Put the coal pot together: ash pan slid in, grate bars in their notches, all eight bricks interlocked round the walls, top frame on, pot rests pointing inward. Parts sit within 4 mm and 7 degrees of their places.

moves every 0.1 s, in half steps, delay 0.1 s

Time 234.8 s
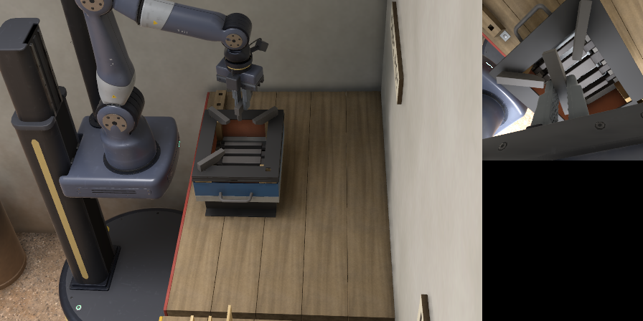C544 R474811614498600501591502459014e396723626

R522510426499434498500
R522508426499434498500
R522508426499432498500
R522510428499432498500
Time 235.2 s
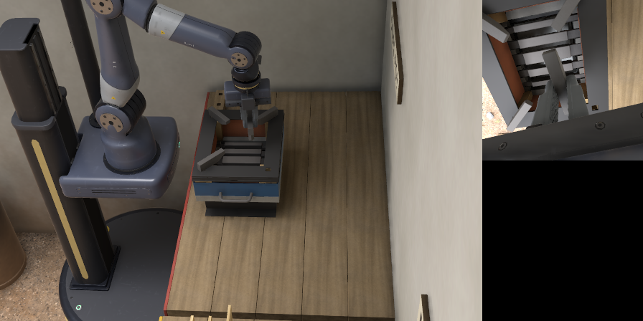C544 R479813597499600501600501508014e404724622

R521510430497436499500
R519510436497442499500
R514512452499456498500
R508512469499472498500
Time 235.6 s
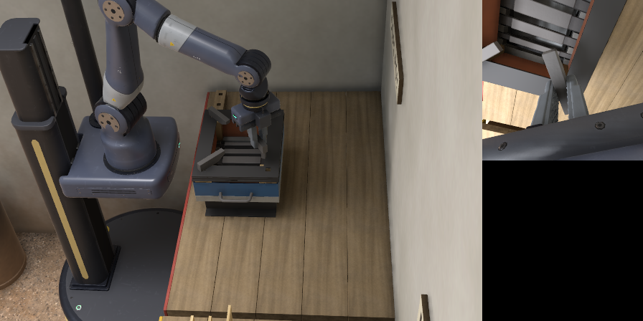C544 R483816582500600500585500552014e412726617

R501508487
R499502498500496500500
hold
hold
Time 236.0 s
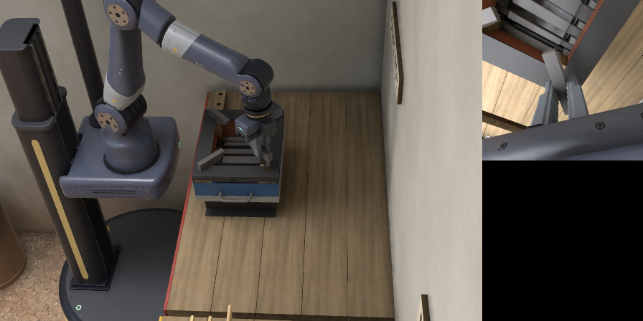C544 R484818578500600500578500563014e415727615

hold
hold
hold
R498498501
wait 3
R497502499
R497506499501500502500
R499510498
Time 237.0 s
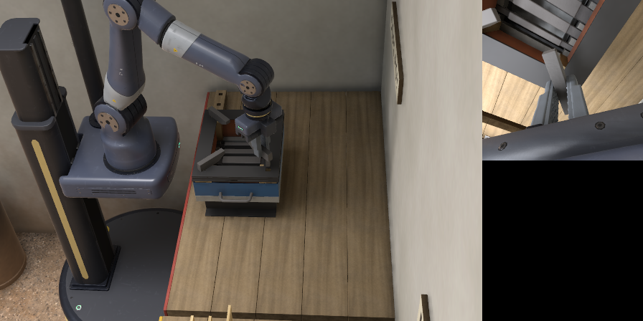C544 R484818578500600500578500563014e415727615

R500510500
R498510501500502500500
R498510501
R500510500
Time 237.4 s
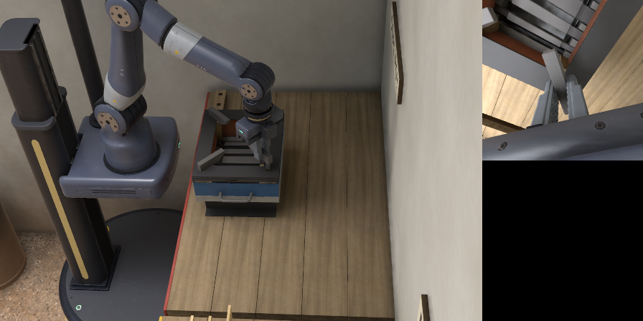C544 R484821578499600501578500563014e416727614

R500510500
R500510500
R497508499
R497508499
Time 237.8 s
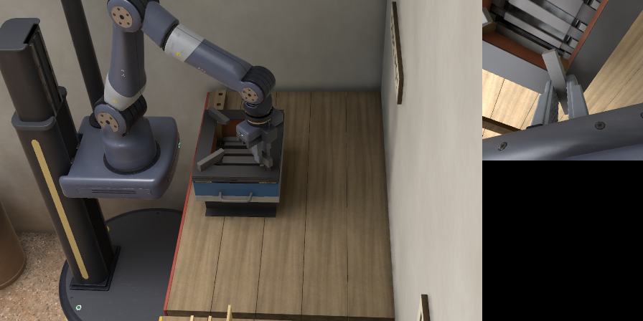C544 R484823578499600501578500562014e417728613

R500510500
R500510500
R499510498
R499510498
